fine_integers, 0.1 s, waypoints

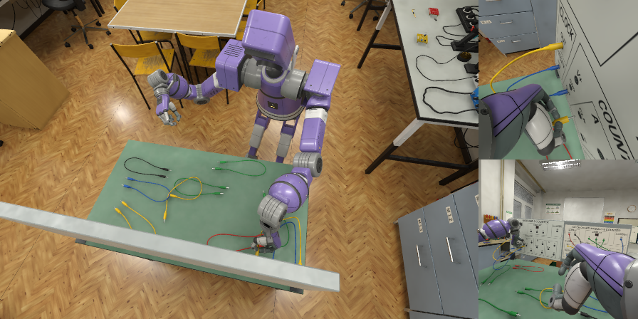R 374 -334 233, 22 62 -75, 89 20 42, 10, tips 18 29 106, 18 65 108, 6 43 74, -10 40 66. L 713 183 164, 54 -46 -71, 19 -75 64, 1, tips 18 -34 106, 18 -55 109, 6 -46 62, -10 -44 55. Base. Camera 825 204 1018, -43 -23 -87, -41 91 -4
37366,-33398,23302,-15907,-22749,-10040,995,1762,2921,10628,1752,6512,10809,607,4321,7423,-1000,3989,6624,71305,18277,16406,23966,4887,6210,105,1780,-3440,10648,1845,-5533,10886,635,-4557,6216,-1011,-4390,5549,0,0,0

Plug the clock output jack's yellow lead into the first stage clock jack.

37422,-33429,23297,-15923,-22628,-10082,1058,1742,2862,10681,1749,6600,10803,600,4334,7448,-998,3989,6634,72251,18494,16390,23948,4769,6268,18,1888,-4557,9985,2157,-4331,10085,635,-4482,6195,-1011,-4386,5556,-7,-12,-4
